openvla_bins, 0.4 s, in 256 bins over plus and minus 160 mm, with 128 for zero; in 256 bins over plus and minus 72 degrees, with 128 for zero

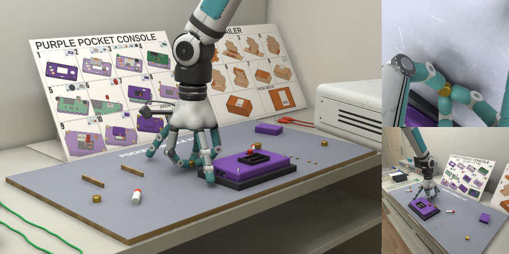R 0 84 1298, -2 97 25, 79 -14 60, 12, tips 0 -14 132, 105 -34 135, 8 11 133, -8 12 133, -105 -34 136. Base. Camera 424, 2 -97 -25

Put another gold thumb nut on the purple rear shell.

149 111 99 128 128 128 0 128 128 128 126 128 129 128 128 128 128 128 128 132 129 131 128 128 128
